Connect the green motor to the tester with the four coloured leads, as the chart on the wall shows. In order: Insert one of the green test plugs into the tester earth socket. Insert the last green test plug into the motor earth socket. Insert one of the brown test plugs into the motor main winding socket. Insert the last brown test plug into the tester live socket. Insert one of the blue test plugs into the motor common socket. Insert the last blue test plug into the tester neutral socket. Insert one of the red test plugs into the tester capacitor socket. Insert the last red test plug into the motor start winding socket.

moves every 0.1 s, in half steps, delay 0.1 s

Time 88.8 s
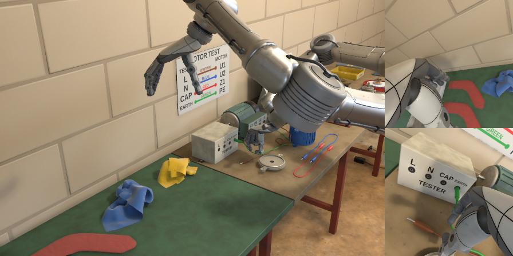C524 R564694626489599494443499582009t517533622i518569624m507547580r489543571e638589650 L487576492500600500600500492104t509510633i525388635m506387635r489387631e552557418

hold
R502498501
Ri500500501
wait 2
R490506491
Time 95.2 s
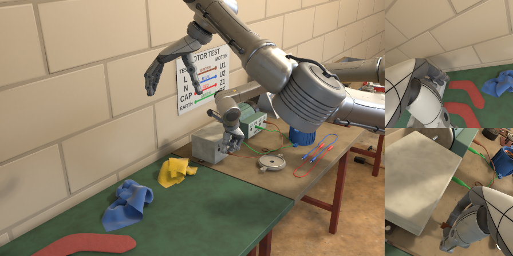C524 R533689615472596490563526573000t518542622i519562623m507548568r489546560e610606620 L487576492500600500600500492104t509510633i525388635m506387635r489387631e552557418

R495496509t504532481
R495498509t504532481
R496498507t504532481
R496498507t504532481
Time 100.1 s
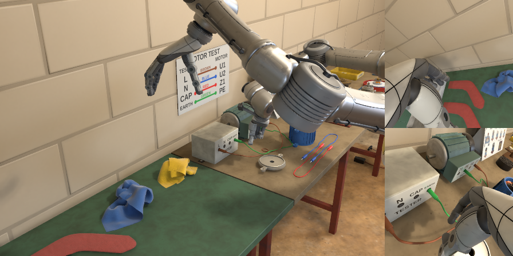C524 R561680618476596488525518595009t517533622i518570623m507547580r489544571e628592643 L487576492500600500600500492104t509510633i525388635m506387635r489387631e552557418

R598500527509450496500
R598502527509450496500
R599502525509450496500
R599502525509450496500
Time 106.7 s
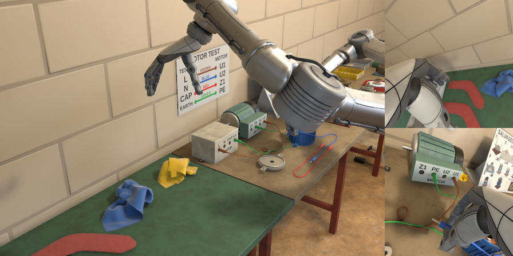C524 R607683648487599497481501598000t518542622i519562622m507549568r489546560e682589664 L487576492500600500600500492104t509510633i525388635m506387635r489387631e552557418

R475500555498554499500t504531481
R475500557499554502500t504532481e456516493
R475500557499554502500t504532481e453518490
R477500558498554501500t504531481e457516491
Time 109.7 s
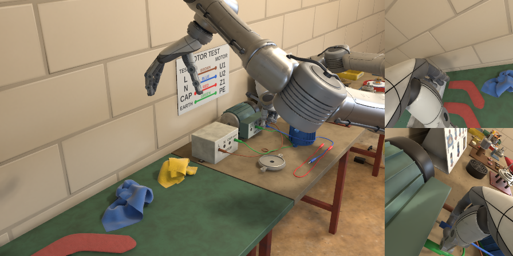C524 R586689681484599502565509575000t518542622i519562622m507549568r489546560e656602658 L488576492500600500600500492104t509510633i525388635m506387635r489387631e552557418

R493500508t503531481
R491498510t503531481
R491500510t503531481
R491500508t503531481
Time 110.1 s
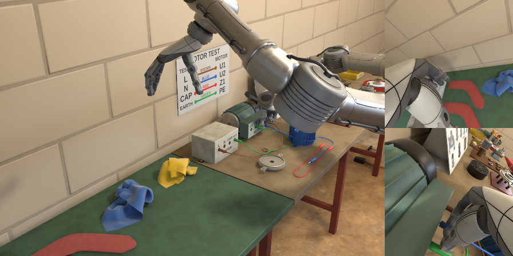C524 R585689682484599502565509576000t518542622i519562622m507549568r489546560e655602658 L488576492500600500600500492104t509510633i525388635m506387635r489387631e552557418

R489498509t503531481
R486500513t503531481
R486500513t503531481
R488500511t504531481
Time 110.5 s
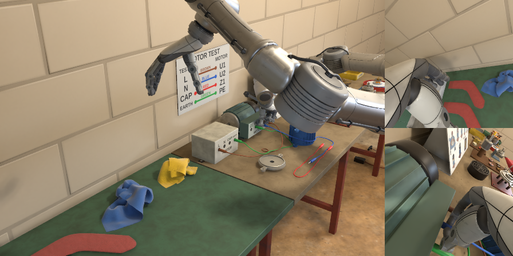C524 R584689683484599502565509575000t518543622i519562622m507549568r489546560e654603657 L488576492500600500600500492104t509510633i525388635m506387635r489387631e552557419

Rt504531481
R496500505t504531481
R499500502t504531481
R502500499t504531481
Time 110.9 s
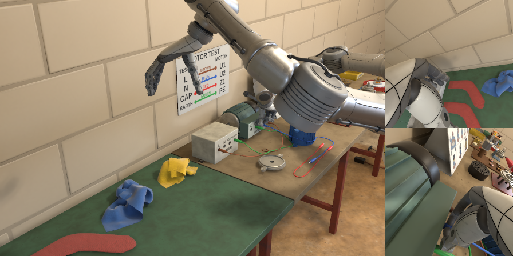C524 R583689683484599502565509575000t518543622i519562622m507549568r489546560e653603657 L488576492500600500600500492104t509510633i525388635m506387635r489387631e552557419

R503500497498500499500t504531481
R503500497t504531481
Rt504531481
Rt504531481
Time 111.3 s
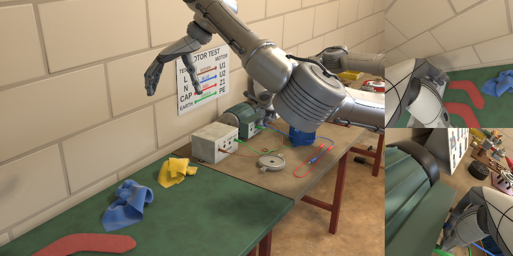C524 R584689683484599501565510575000t518543622i519562622m507549568r489546560e654602657 L487576492500600500600500492104t509510633i525388635m506387635r489387631e552557418

Rt504531481
Rt503524487i505477485
Rt501509496i502491496
Rt500499500i500500501
Ri500501500
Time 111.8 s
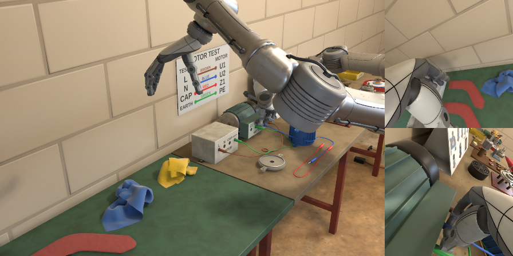C524 R584689683484599501565510575000t518542622i519563623m507549568r489546560e654602657 L487576492500600500600500492104t509510633i525388635m506387635r489387631e552557418

hold
Rt500499500i500500499
Rt499497500i499502500
Rt499496500i499503500
Rt499496500i499503500
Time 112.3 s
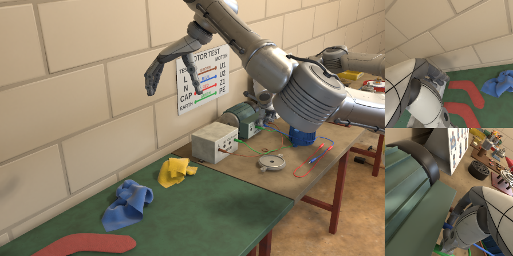C524 R584689683484599501565510575001t518540622i519565623m507549568r489546560e654602657 L487576492500600500600500492104t509510633i525388635m506387635r489387631e552557418

Ri499503500
R504500499t499497500
Re501520498
Ri499503500e507536498
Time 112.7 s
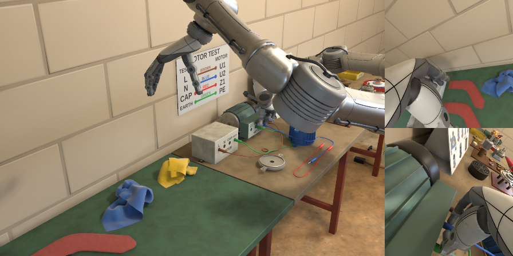C524 R583689683484599501565510575005t517537621i519567622m507549568r489546560e654602657 L487576492500600500600500492104t509510633i525388635m506387635r489387631e552557418

Rt500499500e509546496
Re510548495
Rt500501500i499502501e510552493
R506496500e508538494
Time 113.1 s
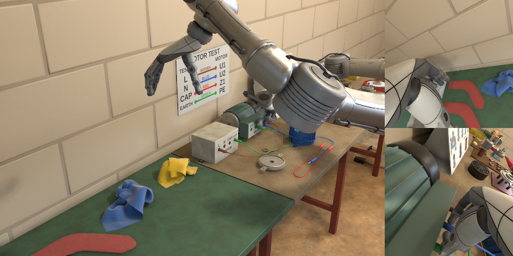C524 R583689683484599501565510575006t517536621i518567622m507549568r489546560e657610657 L487576492500600500600500492104t509510633i525388635m506387635r489387631e552557418

R507484498e504508499
R515468490t500501500
R533456474t500499501i500499501m500499505r500498504
R552458459500492500500t499498501i500498501m500499506r500497507
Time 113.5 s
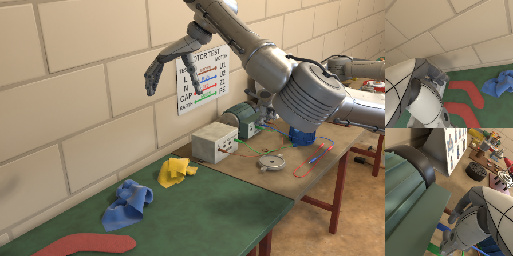C524 R586684681484599501565510575006t517537621i518569623m507549568r489546560e660612658 L487576493500600500600500492104t509510633i525388635m506387635r489387631e552557418

R565472442502478501500m500500506r500497507
R572486431502464499500t500498500m500500506r500500506
R571494429502454499500m500499506r500500504
R569498428501450498500
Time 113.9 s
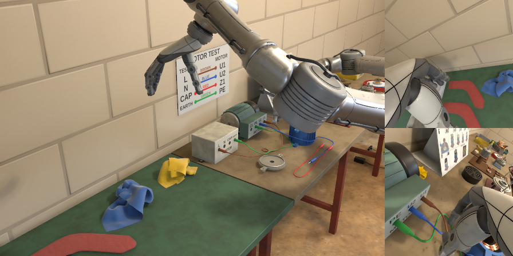C524 R599679669484599501550508587007t517534622i518568624m507547576r489543569e674607662 L488576492500600500600500492104t509510633i525388635m506387635r489387631e552557418

R569498428501448498500m500500502
R569498428502448499500m500501501r500500501
R569496428502448499500
R567498428502448499500m500500501
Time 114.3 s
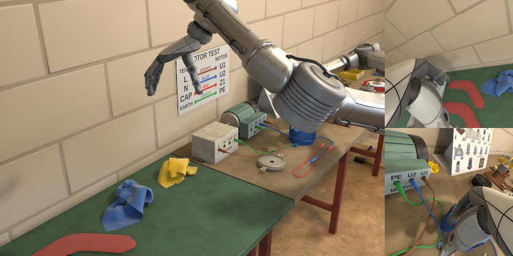C524 R613679654485599497514505599007t517534622i518568624m507547579r489543571e690602664 L487576492500600500600500492104t509510633i525388635m506387635r489387631e552557418

R566496430502448499500e568482497
R566498430502448499500
R566498430502448501500
R558500438502454501500
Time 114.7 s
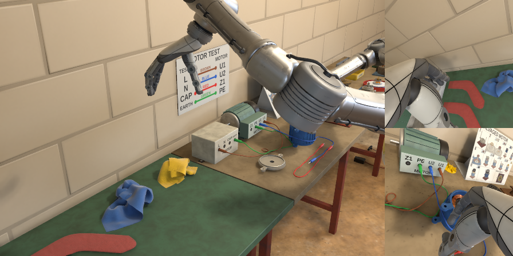C524 R627678639487599495475502597007t517534622i518568624m507547580r489543571e704597663 L488576492500600500600500492104t509510633i525388635m506387635r489387631e552557418

R537502461500470500500
R519506478501482498500
R512506487500488500500
R512506487500488500500
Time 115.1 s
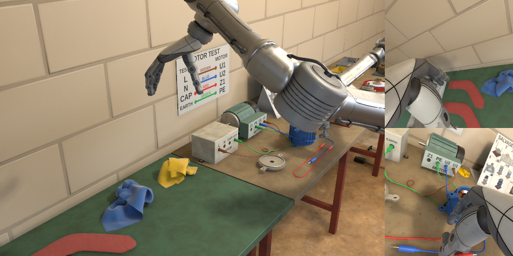C524 R634679631489599494455501589007t517534622i518568624m507547580r489543571e712593662 L488576492500600500600500492104t509510633i525388635m506387635r489387631e552557419

R513506485500488500500
R508508479500486500500e529534494
R506508479500486500500e558574481
R514512489500486500500e575580470
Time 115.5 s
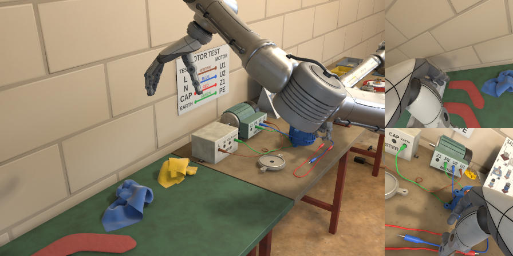C524 R635681627490599493447501585007t517534622i518568624m507547580r489543571e715595661 L487576492500600500600500492104t509510633i525388635m506387635r489387631e552557419

R512536495502478501500e557556475
R502558494501472502500e525536485
R490556497501478502500e506530493
R489538501499486502500
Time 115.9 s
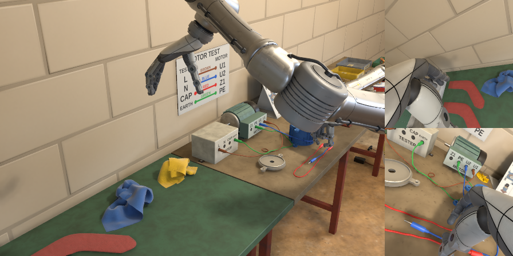C524 R636690626491599492434500575007t517534622i518568624m507547580r489543571e727608656 L488576492500600500600500492104t509510633i525388635m506387635r489387631e552557419

R494518500
hold
hold
hold
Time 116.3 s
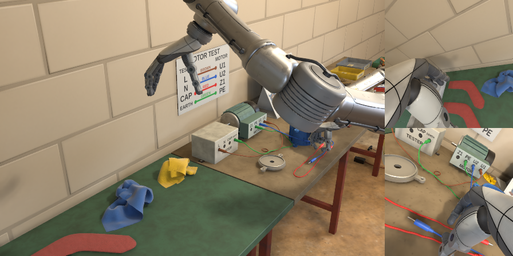C524 R635693626491599491431500572007t517534622i518568624m507547580r489543571e727611656 L487576492500600500600500492104t509510633i525388635m506387635r489387631e552557419

R490506491
R477516479
R464528467
R459536463
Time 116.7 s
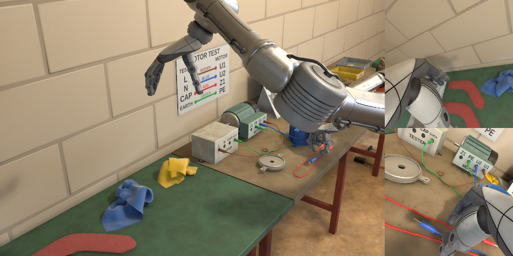C524 R632696623491599491431500572007t517534622i518568624m507547580r489543571e724615656 L488576492500600500600500492104t509510633i525388635m506387635r489387631e552557419

R471538473502502501500
R489530486
R501516496
R504504499500500500500
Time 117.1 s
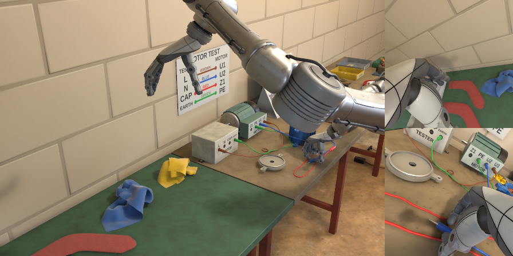C524 R626703619491599492431500573008t517534622i518568624m507547580r489543571e718629653 L487576492500600500600500492104t509510633i525388635m506387635r489387631e552557419

Rt500503500i500496500
Rt501504501
R502504499i500498500
Rt500501500i500501500
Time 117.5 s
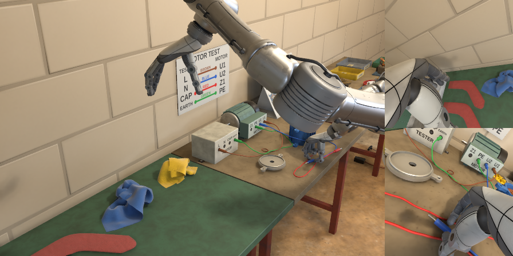C524 R626703619491599492431500573005t517535622i518567624m507547580r489543571e718629653 L487576492500600500600500492104t509510633i525388635m506387635r489387631e552557419

Rt501513495i502487494m500500499r500500499
Rt503525489i505474486m500500497r500500497
Rt504533483i507469479m500500496
Rt504532484m500500496r500500497
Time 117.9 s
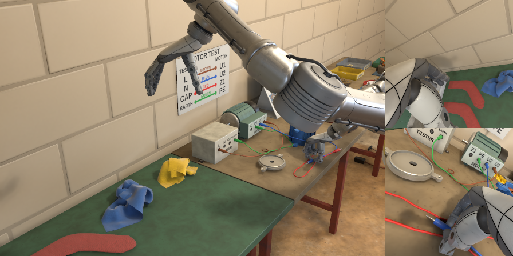C524 R626703618491599492431500573000t518539621i520560621m507547578r489543569e718629653 L488576492500600500600500492104t509510633i525388635m506387635r489387631e552557419

Rt504532483m500500497r500500497
Rt504532483i506473480m500500497r500500497
Rt504532483m500500497r500500497
Rt504532483m500500497r500501497
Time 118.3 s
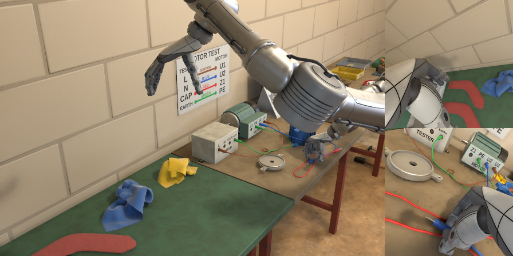C524 R626703618491599492431500573000t518540621i520560621m507547573r489543566e718629653 L488576492500600500600500492104t509510633i525388635m506387635r489387631e552557419

Rt504532483m500500497r500501497
R502496501t504532483i506472480m500500497r500501497
R502484501t504532483m500501497r500501498
R494472507500504500500t504532482r500501499
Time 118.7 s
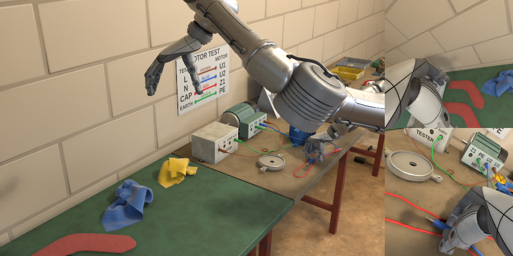C524 R626702618491599492431500573000t518541621i520560622m507547569r489544562e718629653 L487576492500600500600500492104t509510633i525388635m506387635r489387631e552557419

R481466515500510500500t504532482i506471479m500502499r500502499
R467472528500516500500t504532482
R458488536500522500500t504532482
R461506532500522500500t504531481
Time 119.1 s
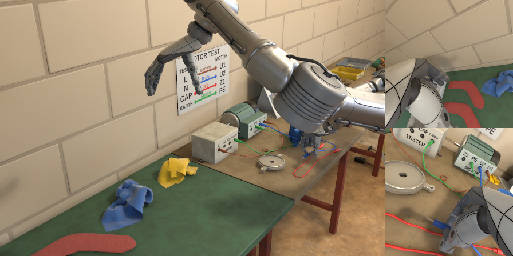C524 R621697623491599492438500578000t518541622i520561622m507549568r489547560e714628655 L488576492500600500600500492104t509510633i525388635m506387635r489387631e552557419

R473522521500514500500t504531481
R486528511502508501500t504531481
R499526504t504531481
R502518499t502517493i503483491
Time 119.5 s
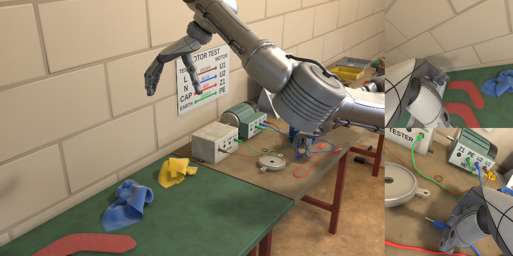C524 R616701627490599493446500584000t518541622i520561622m507549568r489547560e709633654 L487576492500600500600500492104t509510633i525388635m506387635r489387631e552557419

Rt500499500i500499500
Ri500501500
hold
Rt500500499i500501500
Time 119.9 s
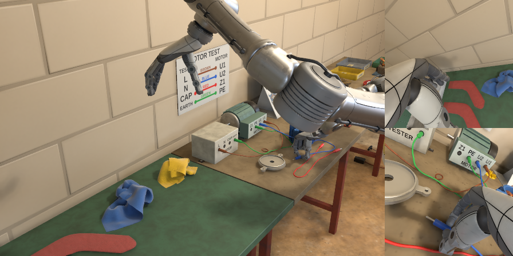C524 R616703627490599494446500584000t518539622i519562623m507549568r489547560e709634653 L488576492500600500600500492104t509510633i525388635m506387635r489387631e552557419

Rt500499500i500501500
Rt499495500i499505500m500500501
Rt499493501i499507501m500499505r500498505
Ri499506501m500499506r500497507
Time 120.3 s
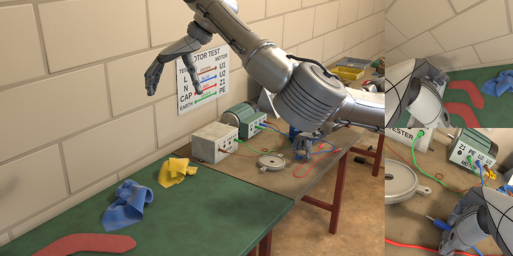C524 R616703627490599494446500584005t517536622i519566623m507549569r489546561e709635653 L487576492500600500600500492104t509510633i525388635m506387635r489387631e552557419

Ri499502501m500500506r500497507
R501498498m500500506r500499506
R495498494i500501501m500499505
R490498491t500501500i500501501m500500502
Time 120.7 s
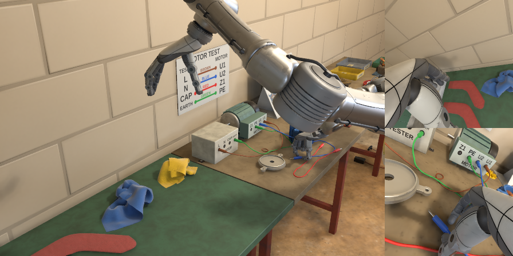C524 R616703627490599494446500584010t517532622i518569623m507548577r489543570e709635653 L487576492500600500600500492104t509510633i525388635m506387635r489387631e552557419

R488502490m500500502r500500501
R492502493
hold
hold
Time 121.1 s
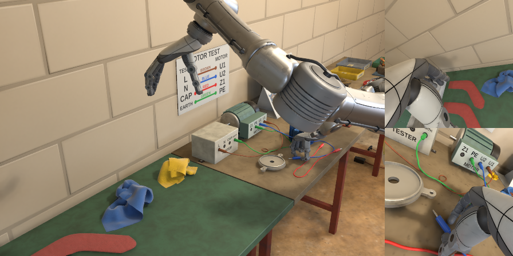C524 R613703625490599494446500584009t517533622i518569624m507547580r489543571e706637653 L487576492500600500600500492104t509510633i525388635m506387635r489387631e552557419

R502502499t501502500i500499500
Rt501505500i500495500
hold
Rt501505500i501496500
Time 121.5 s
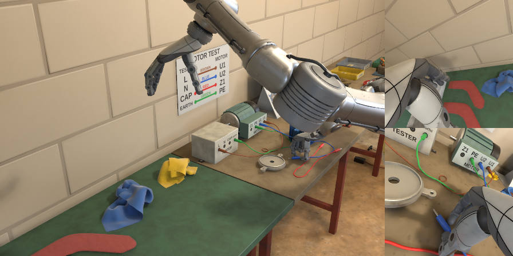C524 R613703625490599494446500584005t517536622i518566623m507547580r489543571e706637653 L487576492500600500600500492104t509510633i525388635m506387635r489387631e552557419

Rt501505500i501496500
Rt501506498i501494498
Rt502518492i503482490m500500497r500501497
Rt504530484i506472481r500500497
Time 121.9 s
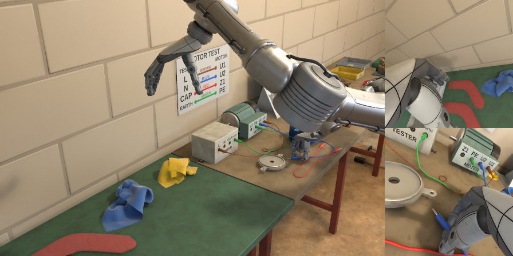C524 R613703625490599494446500584000t518539622i519564623m507547580r489543571e706637653 L487576492500600500600500492104t509510633i525388635m506387635r489387631e552557419

Rt503525487i505477485m500500497r500500497
Rt502521491i504481490m500500497r500500497
Rt501515494i503486493m500500497r500500497
Rt501514495i503486494m500500497r500500497
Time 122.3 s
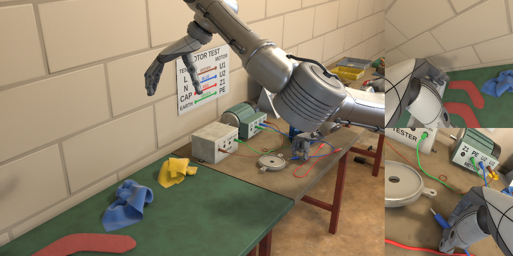C524 R613703625490599494446500584000t518541621i519562622m507548575r489544567e706637652 L487576492500600500600500492104t509510633i525388635m506387635r489387631e552557419

Rt501515494i502486493m500500497r500501497
Rt501515494m500500497r500501497
Rt501515494m500500497r500501497
R502500501t501515494m500500497
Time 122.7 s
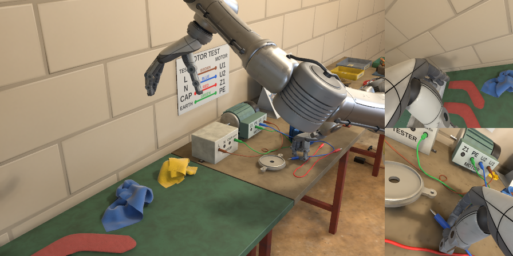C524 R613703625490599494446500584000t518541621i519562623m507548571r489545563e706637652 L487576492500600500600500492104t509510633i525388635m506387635r489387631e552557419

R504502501t501515494m500501497r500501498
Rt501515494
Rt502519492i504482490r500501499
Rt502522490i504479488
Rt503525488i505477486
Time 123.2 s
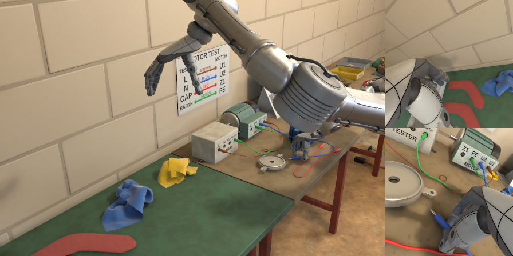C524 R613703625490599494446500584000t518541621i519562623m507549568r489546560e706637652 L487576492500600500600500492104t509510633i525388635m506387635r489387631e552557419

Rt502522490i504479488m500500501r500500501
R502500501t501510496i502490495m500499505r500499505
Rt499496500i499503500m499499509r500499506
Rt498491501i498508501m499501508r500497508
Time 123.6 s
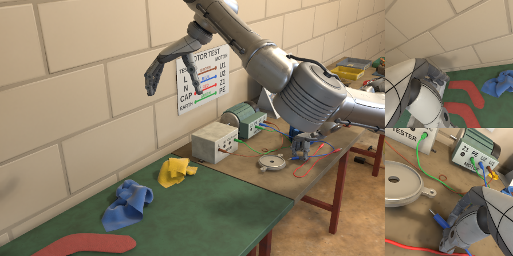C524 R613703625490599494446500584000t518541621i520562623m507548570r489546562e706637653 L487576492500600500600500492104t509510633i525388635m506387635r489387631e552557419

Rt499490501i498509501m500500506r500498507
Rt498492501i498508502m500500502
Rt499494501m500500502
Ri498504502m500500502
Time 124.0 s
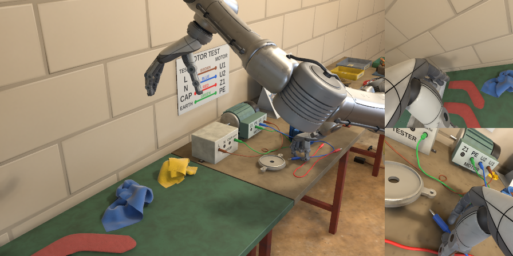C524 R613703625490599494446500584009t517533622i518568623m507548578r489543570e706637653 L487576492500600500600500492104t509510633i525388635m506387635r489387631e552557419

R502494501i499504501
R502482501t500503499i500498499m500499500r500500499
R502472501500504500500t501511497i502490496m500499497r500500497
R504470499500512500500t502518495i503483493r500500497
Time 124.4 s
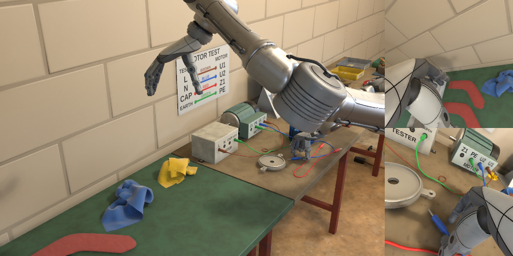C524 R613702625490599494446500584014t516529622i518572624m507548580r489543571e706636653 L487576492500600500600500492104t509510633i525388635m506387635r489387631e552557419

R506476500500520500500t500498501i500502502m500500501r500500501
R506486500500528500500i498508504
R504492499500530500500
R504494499500530500500
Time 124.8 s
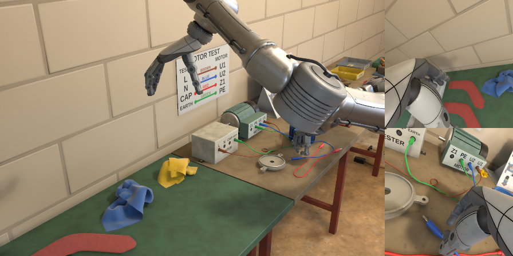C524 R614697625489599495458500591006t517535621i519567623m507547579r489543570e704637653 L487576492500600500600500492104t509510633i525388635m506387635r489387631e552557419

R504496499500526500500i500501500
R504496499500518500500
R504498499500510500500e486504498
Re489498501
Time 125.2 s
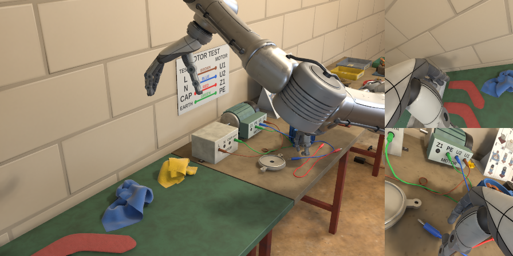C524 R615696625488599497475500597011t517532622i518570624m507547580r489543571e700641651 L487576492500600500600500492104t509510633i525388635m506387635r489387631e552557419

hold
R502498501
hold
hold
R493502496500506500500e480504498
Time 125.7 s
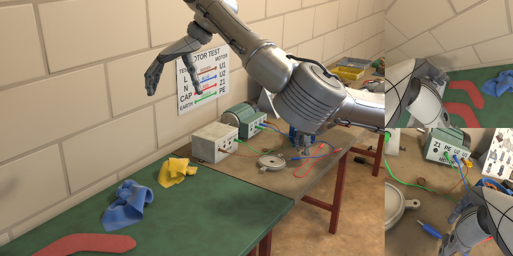C524 R615696625488599497477500597011t517532622i518570624m507547580r489543571e699641651 L487576492500600500600500492104t509510633i525388635m506387635r489387631e552557419

R484504491500510500500e461508497
R476508489502514501500e447508497
R475514486502514501500e443508496
R482520491500510500500e459502498
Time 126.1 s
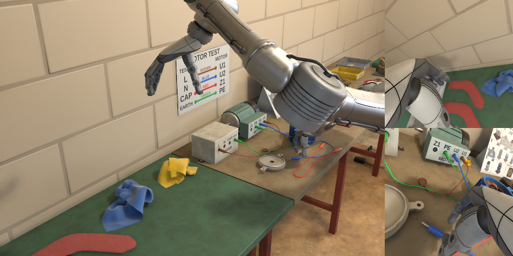C524 R612697624488599498484500599011t517532622i518570624m507547580r489543571e693642651 L487576492500600500600500492104t509510633i525388635m506387635r489387631e552557419

R495522496e477498500
R502522499e489496503
R504518501500500500500e491496502
R504510501e494496500
